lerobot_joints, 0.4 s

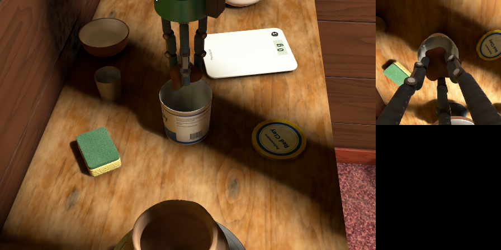R joints -54 -4 70 69 0 45 -155, 410 520 1074, 0 0 -100, 48 -87 0, 38. Torso joints 302. Camera -283 518 1656, 68 0 -73, -2 -100 -2
{"j1.pos": -53.9, "j2.pos": -4.2, "j3.pos": 70.0, "j4.pos": 69.0, "j5.pos": -0.2, "j6.pos": 45.1, "j7.pos": -155.0, "grip.pos": 29, "t1.pos": 301.8}

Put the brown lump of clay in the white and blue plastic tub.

{"j1.pos": -54.2, "j2.pos": -0.2, "j3.pos": 71.6, "j4.pos": 67.7, "j5.pos": -0.2, "j6.pos": 40.7, "j7.pos": -154.7, "grip.pos": 29, "t1.pos": 301.8}
